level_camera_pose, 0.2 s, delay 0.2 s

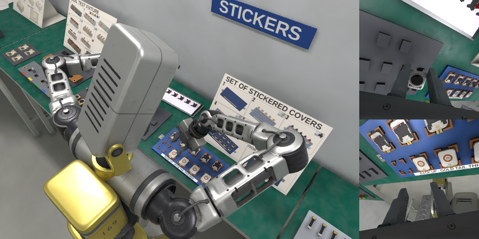R -13 809 553, -56 83 4, 50 38 -78, 39. L -138 808 814, 31 91 -26, 83 -39 -39, 29. Base. Camera 899, 0 76 65, 100 0 0
R497702388444583504550538422039 L465702454531591474583461461029 B500500500

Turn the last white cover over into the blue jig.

R500694387427565522526556421039 L472694439548577459580442484027
